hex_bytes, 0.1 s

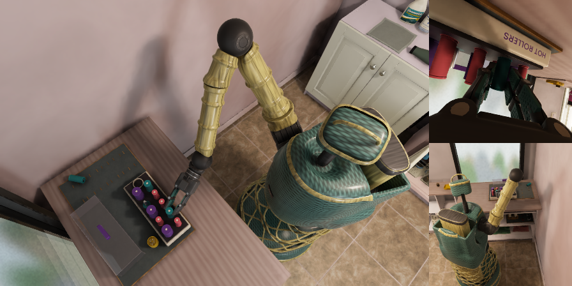R -136 1112 288, -50 43 -75, 83 0 -55, 29. Base. Camera 1212, 3 88 47, 100 -3 0

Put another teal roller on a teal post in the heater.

800800800800800800A65800800800
